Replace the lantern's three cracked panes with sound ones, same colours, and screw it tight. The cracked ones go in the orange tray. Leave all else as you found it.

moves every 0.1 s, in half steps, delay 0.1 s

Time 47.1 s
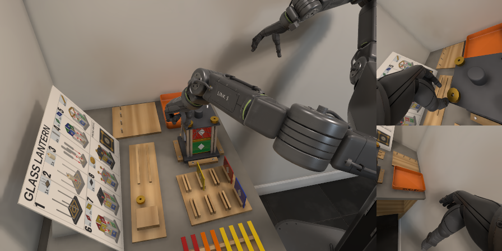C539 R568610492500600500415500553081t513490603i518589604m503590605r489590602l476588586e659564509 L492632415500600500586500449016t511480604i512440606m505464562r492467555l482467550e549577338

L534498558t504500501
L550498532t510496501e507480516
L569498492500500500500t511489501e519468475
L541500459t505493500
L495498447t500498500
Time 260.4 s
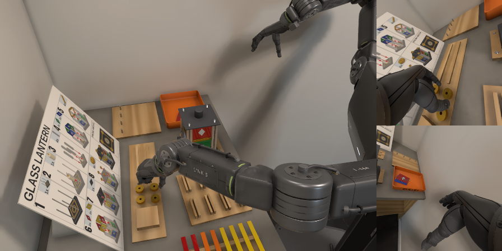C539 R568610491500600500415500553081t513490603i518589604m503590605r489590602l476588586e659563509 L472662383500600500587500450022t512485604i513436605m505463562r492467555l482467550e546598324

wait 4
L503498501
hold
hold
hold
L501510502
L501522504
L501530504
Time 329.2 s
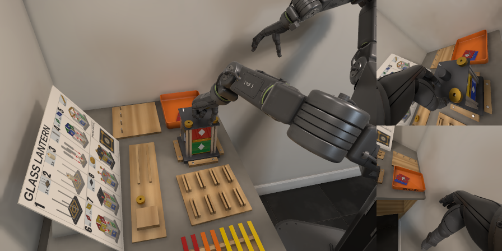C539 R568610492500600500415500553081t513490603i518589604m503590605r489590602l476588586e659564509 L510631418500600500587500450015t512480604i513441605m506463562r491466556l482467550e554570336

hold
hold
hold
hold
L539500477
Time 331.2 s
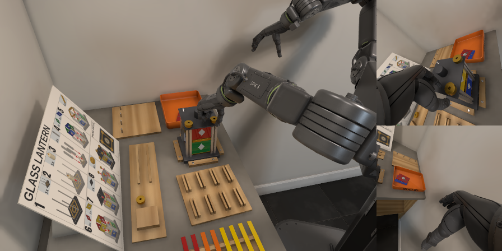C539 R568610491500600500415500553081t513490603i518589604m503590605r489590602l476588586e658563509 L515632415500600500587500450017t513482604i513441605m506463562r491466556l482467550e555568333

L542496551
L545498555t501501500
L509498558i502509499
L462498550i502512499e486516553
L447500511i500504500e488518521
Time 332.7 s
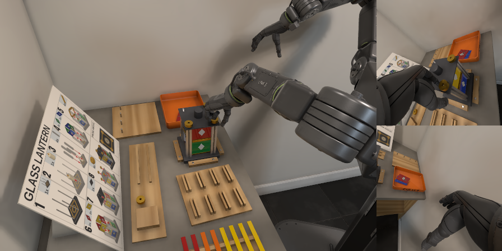C539 R568610491500600500415500553081t513490603i518589604m503590605r489590602l476588586e658563509 L519632418500600500587500451019t511480605i511433606m506463562r491466556l482467550e556566335

L464498550i502512499
L447498511i501504500
L460500467i500500501e494512477
L463500445i500498500e500508456
L462498443e501508458
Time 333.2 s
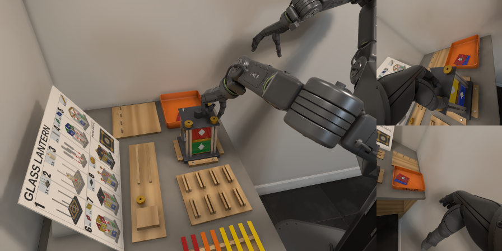C539 R568610492500600499415500553081t513490603i518589604m503590605r489590602l476588586e658563509 L516632425501600500587499450015t515480605i513442605m506463562r491466556l482467550e554568342

L497500438e507502449
L538502441e518488446
L551502481t495493499
L543498528t499498499
L542496551
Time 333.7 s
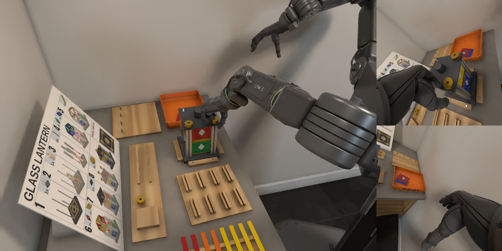C539 R567610491500600500415500553081t513490603i518589604m503590605r489590602l476588586e658563509 L517632414500600500587500450016t512481605i513441605m506463562r491466556l482467550e556567332

L545498555t501501500i500501500
L509500558i502509500
L462498550i502512500e484516554
L447498511i501504500e486516521
L460500467i500500499e496508476
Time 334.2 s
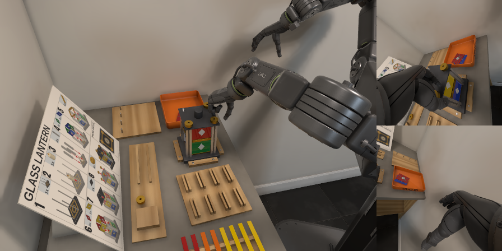C539 R569610492500600500415500553081t513490603i518589604m503590605r489590602l476588586e659564509 L520632426500600499587500450016t512481604i513441606m506463562r491466556l482467550e554567342

L465500444i499498500
L462498441
L497500438t491497500
L538502443t491490499
L553502483e515482480
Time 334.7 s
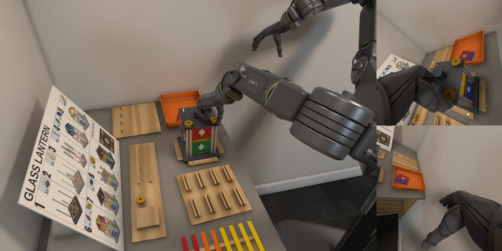C539 R569610492500600500415500553081t513490603i518589604m503590605r489590602l476588586e658563509 L513631418500600500587500450021t514485605i512441606m506463562r491466556l482467550e554569335

L543498528t500498500e504484526
L540496552t501500500e502484550
L543498555
L509498560i502509499
L464498552i502512499
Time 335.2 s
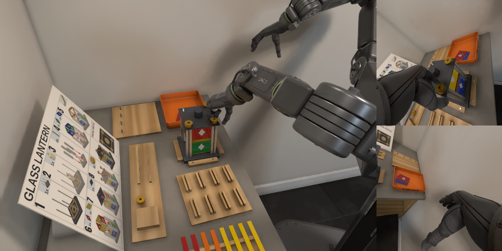C539 R567610491500600500415500553081t513490603i518589604m503590605r489590602l476588586e658563509 L521632421500600500587500451020t512480604i511432606m506463562r491466556l482467550e556566338

L449498510i501505499
L460500467i500501500
L462500443i500499500e498508456
L459498444e500508460
L478498452t491500500
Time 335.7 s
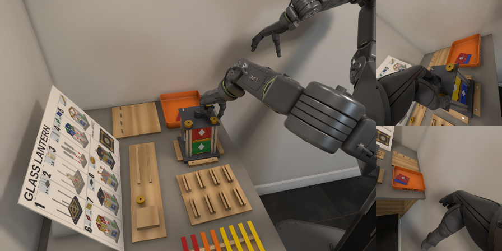C539 R568610492500600499415500553081t513490603i518589604m503590605r489590602l476588586e658563509 L515632423501600500587499450015t522481604i513442605m506463562r491466556l482467550e554569339

L506502460t486502500i499494500
L524504484t482501500
L532500515t488497499
L528498529t497499500i500499500
L519496521t500499500
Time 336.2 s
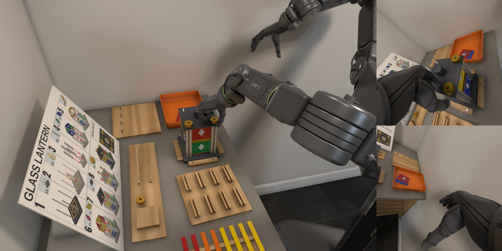C539 R567610491500600500415500553081t513490603i518589604m503590605r489590602l476588586e658563509 L515632418500600500587500450021t512484604i512437605m506463562r491466556l482467550e555568335

hold
Lt502500500
hold
hold
hold
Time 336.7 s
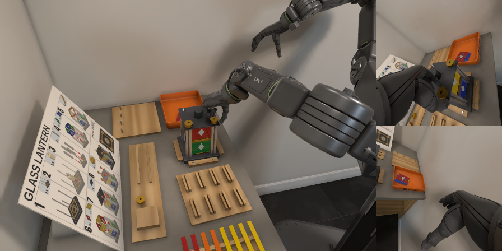C539 R568610492500600500415500553081t513490603i518589604m503590605r489590602l476588586e658563509 L517632421500600500587500450021t512484604i512437605m506463562r491466556l482467550e555568337

hold
L502498499
hold
hold
L502482499
L501462497t500501500i500499500
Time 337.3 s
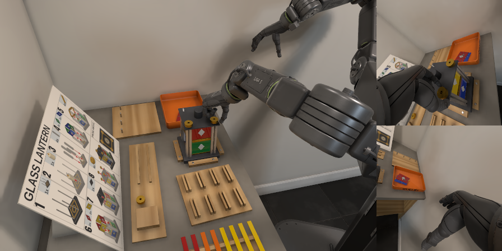C539 R568610492500600500415500553081t513490603i518589604m503590605r489590602l476588586e658563509 L517632421500600500587500450021t512484604i512437605m506463562r491466556l482467550e554568338

L498434494e516478493
L492418488e519476487
L477426476e513484481
L463452464e504500473
L443492447e493520466
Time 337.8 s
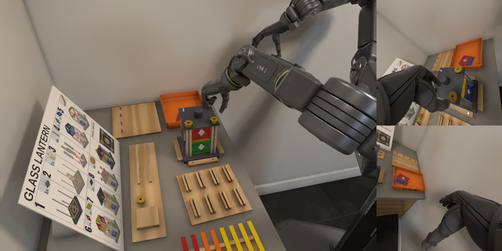C539 R568610492500600500415500553081t513490603i518589604m503590605r489590602l476588586e659564509 L516619420500600500587500450022t512484604i512437605m506463562r491466556l482467550e557564335

L428526433e487536460
L418548424e482546458
L414558419e480552458
L416564418e481552462
L414564419
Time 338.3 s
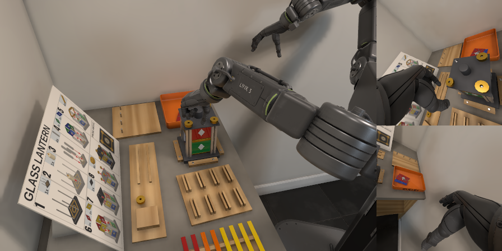C539 R568610492500600500415500553081t513490603i518589604m503590605r489590602l476588586e659563509 L501624406501600500587500450022t512484604i512436605m506463562r491466556l482467550e555571327

L414564419
L414564419
L414564419
L414564419
L415564420e482558502
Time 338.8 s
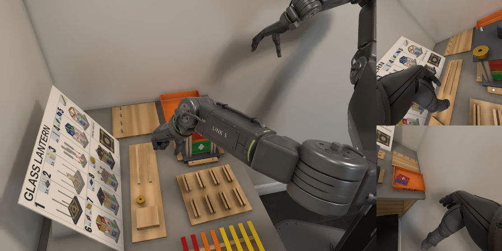C539 R568610492500600500415500553081t513490603i518589604m503590605r489590602l476588586e659563509 L482638389501600500587499450022t512484604i512436605m506463562r491466556l482467550e551584321

L418568424e480560511
L431576436e480562517
L446584450e483564518
L469576470
L485560486
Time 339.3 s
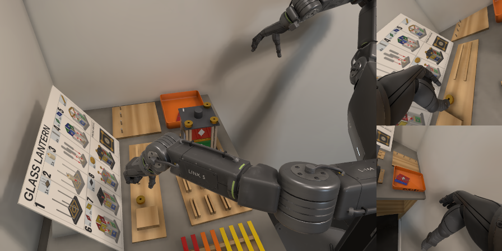C539 R568610491500600500415500553081t513490603i518589604m503590605r489590602l476588586e659564509 L465654374501600500587499450022t512484604i512436605m506463562r491466556l482467550e547597322

L496534495
hold
hold
hold
hold
hold
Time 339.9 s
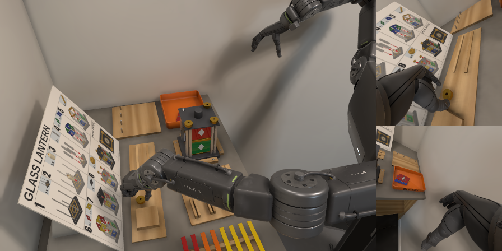C539 R568610491500600500415500553081t513490603i518589604m503590605r489590602l476588586e659563509 L463662372500600500587500450022t512484604i512436605m506463562r491466556l482467550e546602323

hold
L502510499
L502522499
L502530499
L504528499
L504518499
hold
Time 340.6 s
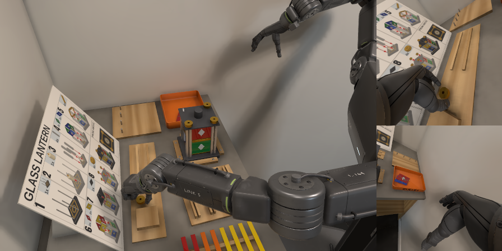C539 R568610491500600500415500553081t513490603i518589604m503590605r489590602l476588586e659563509 L463666372500600500587500450022t512484604i512436605m506463562r491466556l482467550e546604324

hold
hold
Lt500495500i500505500
hold
hold
Lt500496500i500504500
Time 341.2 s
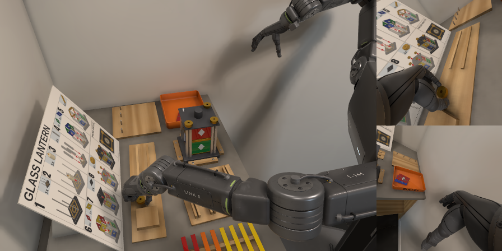C539 R568610491500600500415500553081t513490603i518589604m503590605r489590602l476588586e659563509 L463667372500600500587500450017t512481604i513440605m506463562r491466556l482467550e546605324

Lt500497500i500504500
Lt500497500i500504500
Lt500501500i500501500
Lt501495499i501505499r500500499l500500499
Lt501490497i502510497m500500497r500500497l500500498
Lt501486496i502513496
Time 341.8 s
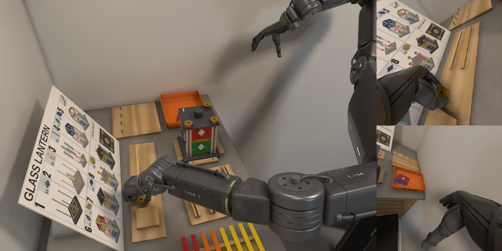C539 R568610491500600500415500553081t513490603i518589604m503590605r489590602l476588586e659563509 L463667372500600500587500450012t513478604i513443605m506463562r491466555l482467550e546605324

Ll501500498
Lm500500497r500500498l501500498
Lr500500498
Lm500500497r500500498l500500498
Lm500500497r500500498l500500498
hold
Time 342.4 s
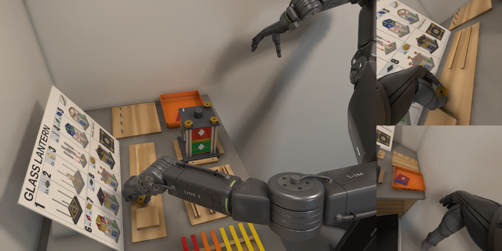C539 R568610491500600500415500553081t513490603i518589604m503590605r489590602l476588586e659563509 L463667372500600500587500450011t513477604i513444605m506463557r492467551l482467547e546605324

L502490499m500500498r500499498l500499498
L502474499
L504446505500496500500m500499498r500499498l500499498
L508418512500488500500e505448503
L519402532500482500500e507434508
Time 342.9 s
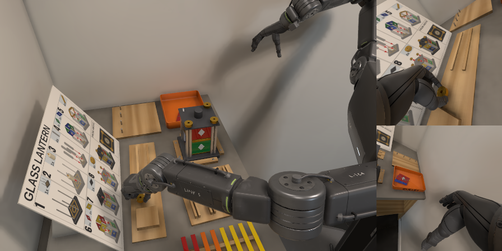C539 R568610491500600500415500553081t513490603i518589604m503590605r489590602l476588586e659563509 L463664372500600500587500451011t513477604i513444605m506463554r492466549l482466544e546603323

L531404557500478500500e507426521
L541416581500476500500r500499499l500499500e507428535
L549428598500476500500e504432551
L552434607500476500500e504438564
L555436610500476500500e505442574
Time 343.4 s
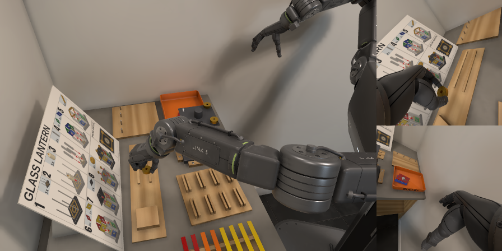C539 R568610491500600500415500553081t513490603i518589604m503590605r489590602l476588586e659563509 L469645385500600500594500465011t513477604i513444605m506462553r492465547l482465543e547588328

L555436610500476500500e507448580
L555438610500476500500e511454585
L554438608500476500500e513460592
L555438610500476500500e513474592
L554436608502476499500e514484594
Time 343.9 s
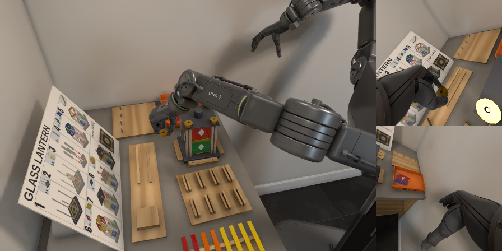C539 R568610492500600500415500553081t513490603i518589604m503590605r489590602l476588586e659563509 L480632409500600500598500482011t513477604i513444605m506462553r492465547l481465543e549576345

L554438607502476499500
L548450596502478499500
L540468577500480500500
L530494553500484500500
L518516530500488500500
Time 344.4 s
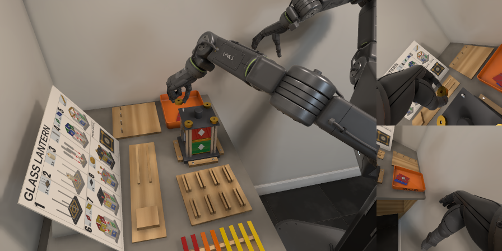C539 R568610492500600500415500553081t513490603i518589604m503590605r489590602l476588586e659563509 L490620431500600500600500499011t513477604i513444605m506462553r492465547l481465543e553573365

L508524512500492500500
hold
hold
L503500497
hold
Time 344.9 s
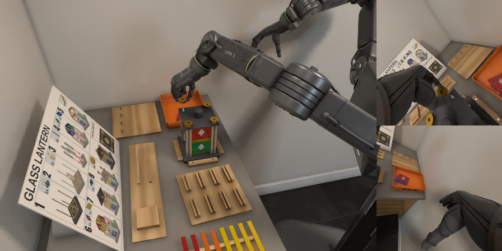C539 R568610492500600500415500553081t513490603i518589604m503590605r489590602l476588586e659563509 L492623435500600500600500506011t513477604i513444605m506462553r492465547l481465543e554575370

hold
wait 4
L501498496
hold
hold
hold
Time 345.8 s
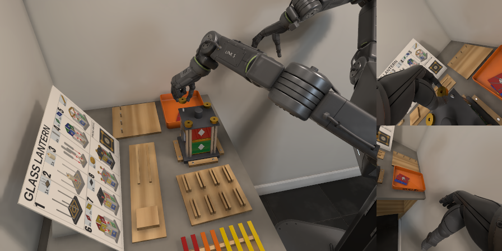C539 R568610492500600500415500553081t513490603i518589604m503590605r489590602l476588586e659563509 L492623435500600500600500505011t513477604i513444605m506462553r492465547l481465543e554575370

L504508499
L502520499
L502528499
L502526499
L502518499t502488497r500499500
hold
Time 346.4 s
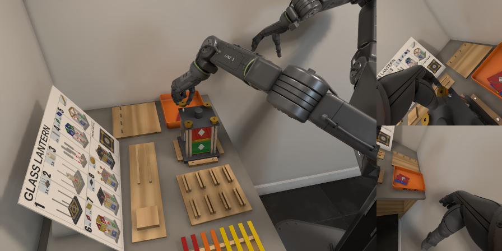C539 R568610492500600500415500553081t513490603i518589604m503590605r489590602l476588586e659563509 L492627435500600500600500505011t513477604i513444605m506462553r492465547l481465543e553577370

hold
hold
hold
hold
L503500497501498502500
L503504497
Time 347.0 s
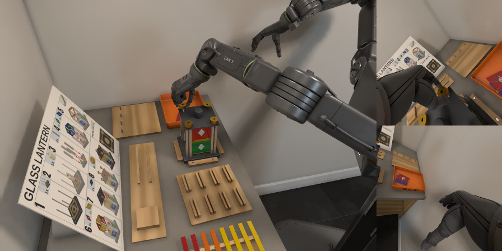C539 R568610492500600500415500553081t513490603i518589604m503590605r489590602l476588586e659563509 L492629436500600500600500505011t514477604i513444605m506462553r492464547l481465543e553577370

L503508497
L501510497
L501510496
hold
hold
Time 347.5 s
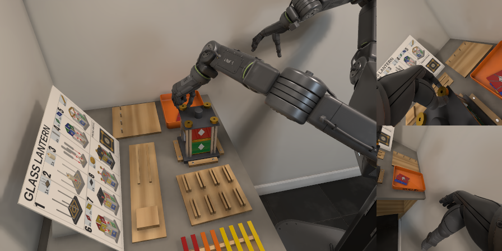C539 R568610492500600500415500553081t513490603i518589604m503590605r489590602l476588586e659563509 L492631436500600500600500506011t514477604i513445605m506462553r492464547l481465543e553578370

L501498497
hold
hold
Lt499487496
hold
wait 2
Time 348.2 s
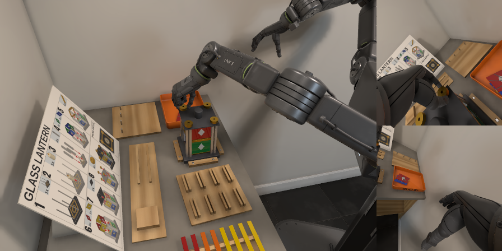C539 R568610492500600500415500553081t513490603i518589604m503590605r489590602l476588586e659563509 L493631436500600500600500506012t514478604i513445605m506462553r492464547l481465543e552578370

L501498496500518500500t501479494i503518494
L501498496500534500500t502472489i504525489
L501498496502546499500i504526489
L501498497502548499500t502471488
L499498498500550500500
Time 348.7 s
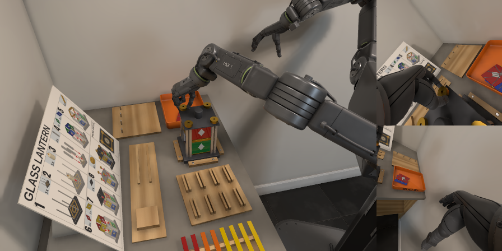C539 R568610492500600499415500553081t513490603i518589604m503590605r489590602l476588586e659563509 L492631436500600500599500488011t514477604i514446605m506462553r492464547l481465543e551578366

L499498498500550500500
L501500497500550500500
L501498497502546499500e489514472
L501500497502532499500
L501498497502518499500t501478492i503520492
